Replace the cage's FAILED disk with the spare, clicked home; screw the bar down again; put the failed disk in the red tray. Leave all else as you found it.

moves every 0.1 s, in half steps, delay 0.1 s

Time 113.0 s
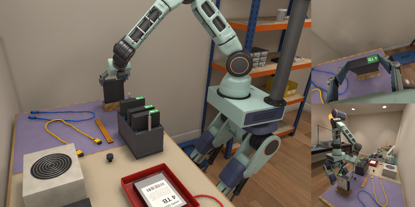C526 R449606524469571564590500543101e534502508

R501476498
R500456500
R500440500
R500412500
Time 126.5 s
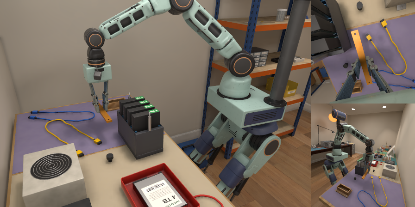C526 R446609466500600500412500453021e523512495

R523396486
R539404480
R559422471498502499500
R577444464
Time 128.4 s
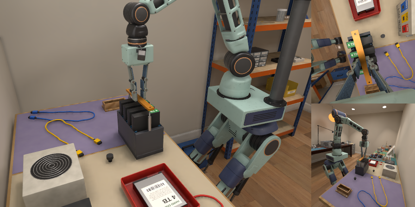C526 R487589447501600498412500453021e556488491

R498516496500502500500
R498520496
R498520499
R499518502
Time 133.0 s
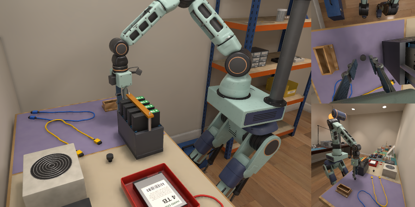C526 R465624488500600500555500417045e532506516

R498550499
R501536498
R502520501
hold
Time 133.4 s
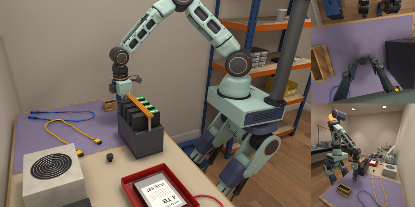C526 R465634488501600500555500417045e528510516

hold
R498498499
hold
hold
hold
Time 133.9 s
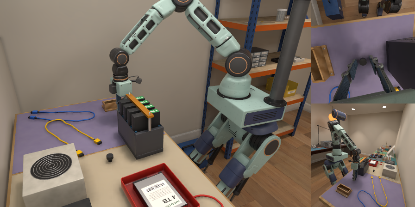C526 R465634488500600500555500417045e528510516

R500500500500500500460
R500500500500500500460
R500500500500500500460
R500500500500500500467
hold
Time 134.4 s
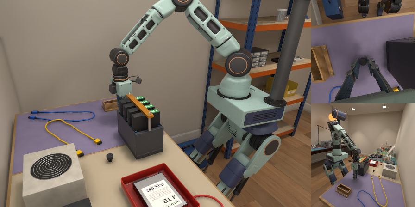C526 R465634488500600500555500417024e528510516

hold
R500486500500496500500
R500462500500492500500
R500438500500474500500
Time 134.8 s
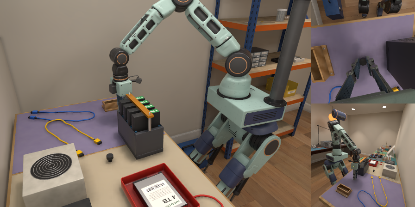C526 R465633488500600500556500417023e528510516

R500420500500446500500
R500408500499420497500e535478527
R500404500499408497500e530484531
R498402499499402497500e529486525
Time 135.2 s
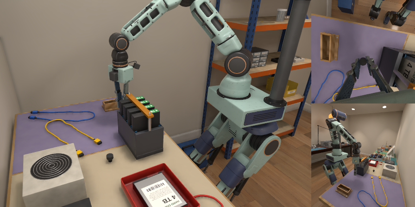C526 R465616488499600500583501444023e535504519

R499402497499400497500e527490522
R503402492499398497500e521492518
R506402487499398497500e519492515
R512406474499398497500e514494509
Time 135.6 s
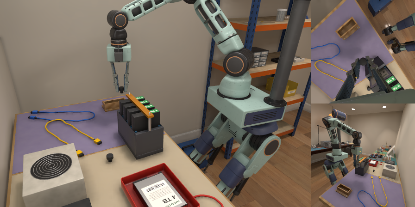C526 R465595487500600500599500516023e541501524

R521420456499400497500e510496504
R529444440499402497500e503498499
R535476430499412497500e495502497
R534504432498430499500e489506498
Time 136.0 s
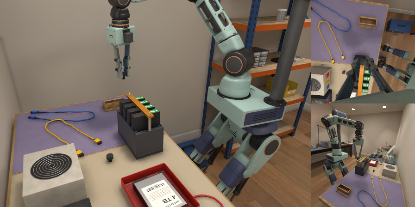C526 R470577479500600500560500580023e544500525

R526520448500460500500
R517524470498482499500
R506522487498494499500
R501516498
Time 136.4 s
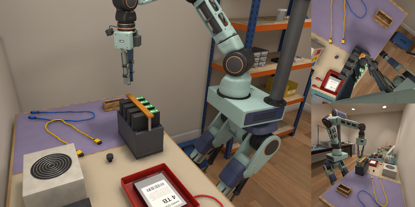C526 R476580467500600501528499596023e542501524

hold
hold
hold
hold
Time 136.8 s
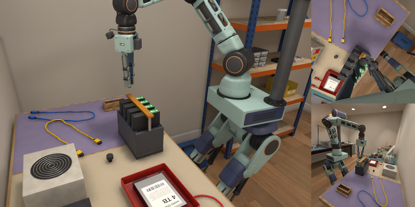C526 R476582467500600500528500596023e542501524

hold
R497506501
R496512502
R497520501
R500524500
R500524500
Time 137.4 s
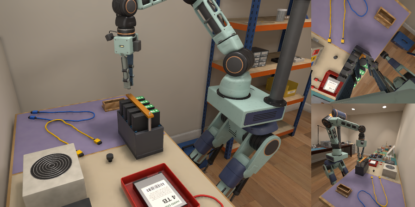C526 R476584467500600500528500596023e541502524

R500520500
R500516500
R500514500
R500510500
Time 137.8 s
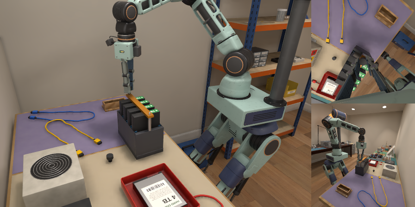C526 R476589467500600500528500596023e540503525

hold
hold
R500504500500548500500
R499502502502596501500
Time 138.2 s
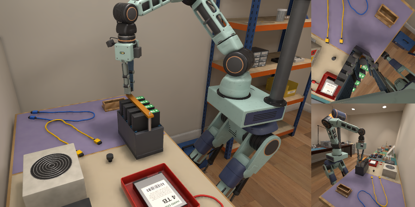C526 R476589467500600500528500596023e540503525

R499502502502612501500e520474465
R499502502501616503500
R499502502502616501500
R499502502503616502500
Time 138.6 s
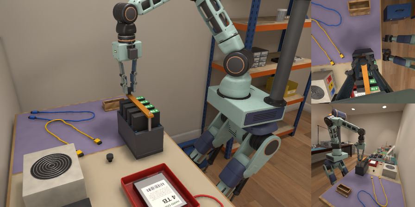C526 R476590467501600499588500548023e544498518

R501502503503616502500e517482466
R501502503503614502500
R501502503501616503500
R501502503502616504500
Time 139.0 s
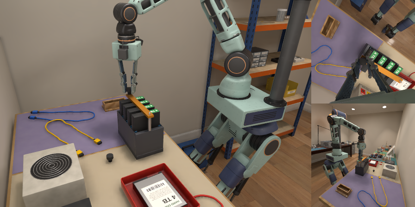C526 R476590467501600499593499464023e547494510

R501502503503616502500
R501500503503614502500e508492477
R501500503503614502500
R501500503503616502500
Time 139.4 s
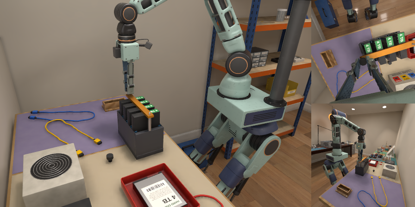C526 R476590467500600499532499405023e550491504

R501500503503616502500
R501500503502614501500
R499500502502616501500
R499500502503614499500
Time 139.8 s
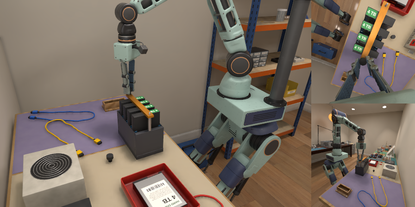C526 R476590467500600499447499415023e552490499

R499500502502614501500e501500487
R499500502503614502500
R499500502503614499500
R499500502502616501500
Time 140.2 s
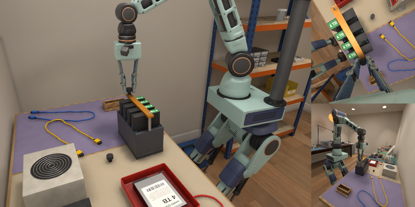C526 R476590467500600499401500485023e553489496

R499500502502616501500
R499500502502608501500
R499500502502564501500
R499500502502524501500
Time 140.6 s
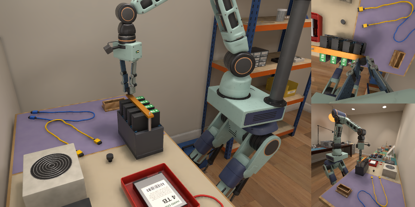C526 R476590467500600499424501564023e554489492

hold
hold
R499500502502498501511
hold
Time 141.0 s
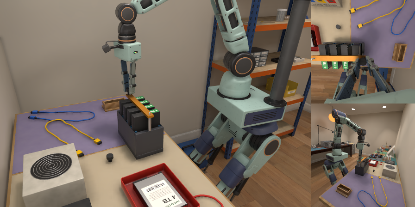C526 R476590467500600499431501572023e554489492

R499500502
hold
R501500498500492500500
R500500500501452498500
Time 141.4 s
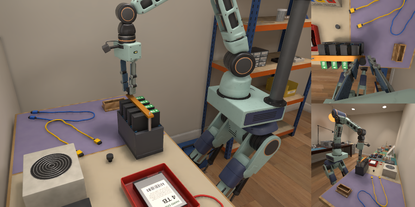C526 R476590467500600500431500572034e554489492

R500500500501408498500e494502517
R500500500498388499500
R500500500498386499500
R501500498501384498500
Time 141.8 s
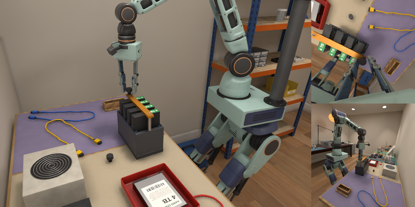C526 R476590467500600500403500523034e553489494

R501500498501384498500
R500500500499386497500
R499500502499386497500e492504523
R500500500498384499500
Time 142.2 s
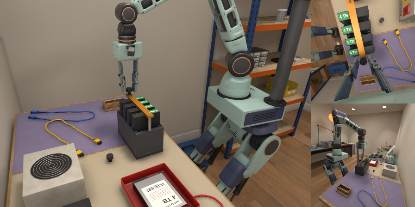C526 R476590467500600500427500432034e552490498

R502500501498384499500
R501500498501386498500
R500502500501384498500
R499502502499386497500e489508529
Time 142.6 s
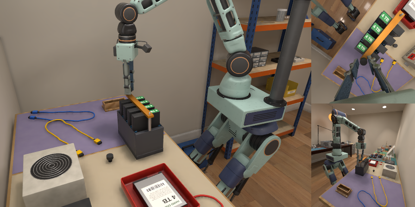C526 R476590467500600500495500400034e551490501

R500500500499386497500
R498500499498386499500
R501500498498384499500
R502500501501386498500e487514532
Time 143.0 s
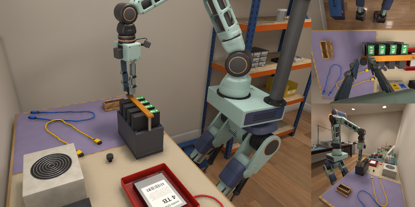C526 R476590467500600500573500432034e549492507

R500500500501386498500
R498500499498386499500
R500502500499384497500
R500502500499386497500e479522537
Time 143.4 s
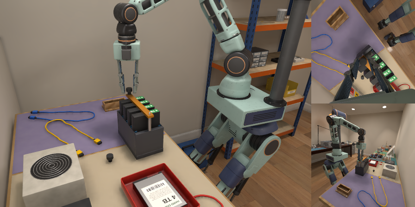C526 R476590467500600500599500513034e546495514

R498500499498386499500
R500500500498386499500e480528539
R501502498501392498500
R500502500500434500500
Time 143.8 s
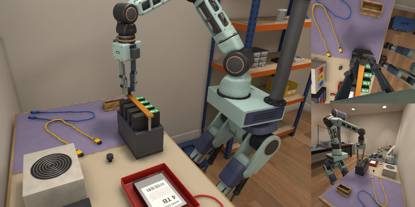C526 R476590467500600500554500584034e541501522

R500500500500478500500
hold
hold
hold
